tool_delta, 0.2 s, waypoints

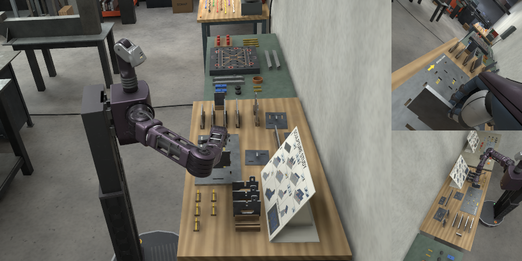R 20 1076 1423, 0 100 5, 5 -5 100, 0, tips 12 34 104, 20 46 105, 5 46 105, -8 35 49, -17 32 45. Base. Camera 1246, -4 56 83, 100 7 0

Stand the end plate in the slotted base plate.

R500497539500500500500t508540470i495477487m498479486r500500500l500500500 B500500500
